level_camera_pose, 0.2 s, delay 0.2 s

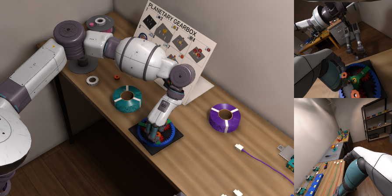R 219 870 325, 65 62 43, 54 2 -84, 119, tips 21 -14 152, 30 130 154, 6 130 155. L 47 1084 853, 0 100 1, 58 -1 81, 25, tips 22 -36 152, 34 -81 154, 9 -81 154. Base. Camera 1143, 0 72 69, 100 0 0
R555718331565562543554502416119t500500500i500500500m500500500 L512771463500600501558499581025t500500500i500500500m500500500 B500500500

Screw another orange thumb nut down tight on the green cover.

R555717331565562543554502416119 L511771463500600500473500596030t500504501i500498500m500498501
